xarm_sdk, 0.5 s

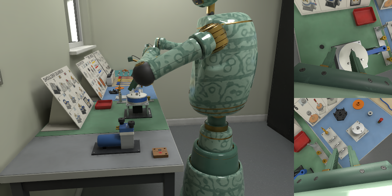R 476 -343 1028, 56 -14 -82, -24 -97 0, 27. L 452 76 988, 54 -10 -84, -18 -98 0, 40. Base. Camera 115 1210 1268, 21 -94 -28, -98 -21 -3
right.set_servo_cartesian([476.3, -343.2, 1027.9, -179.9, -35.1, -13.7])
right.set_gripper_position(209)
left.set_servo_cartesian([452.4, 75.7, 988.4, 179.9, -33.4, -10.1])
left.set_gripper_position(310)
base.move(0.0, 0.0, 0.0)

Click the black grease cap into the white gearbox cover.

right.set_servo_cartesian([476.1, -343.1, 1027.9, -180.0, -35.2, -13.7])
left.set_servo_cartesian([468.7, 158.3, 941.8, 179.9, -33.0, -23.3])
base.move(0.0, 0.2, 0.0)
